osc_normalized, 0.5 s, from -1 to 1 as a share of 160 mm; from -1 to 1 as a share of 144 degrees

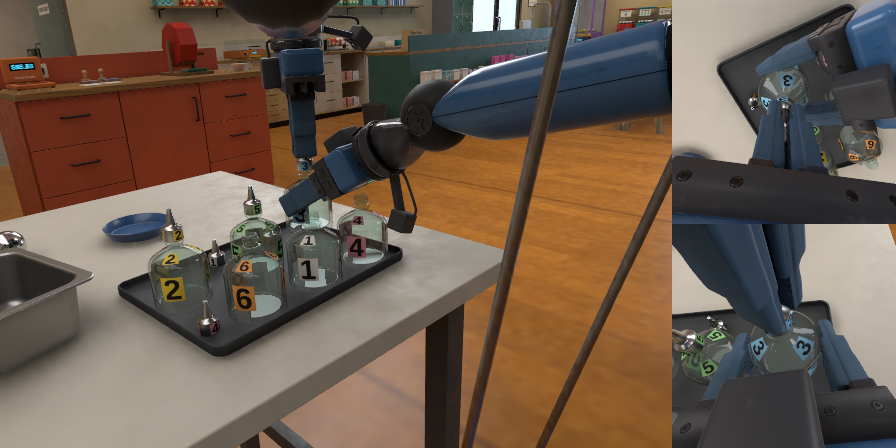R 540 87 81, 71 47 -53, 56 -83 1, 64. L 542 88 149, 1 0 -100, -100 9 -1, 8. Base. Camera -109 255 282, 90 -28 -34, -32 -95 -5

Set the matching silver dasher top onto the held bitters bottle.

[0.000, 0.000, 0.000, 0.000, 0.000, 0.000, -0.16, 0.001, 0.000, -0.003, 0.000, 0.001, -0.446, 1.00, 0.000, 0.000, 0.000]
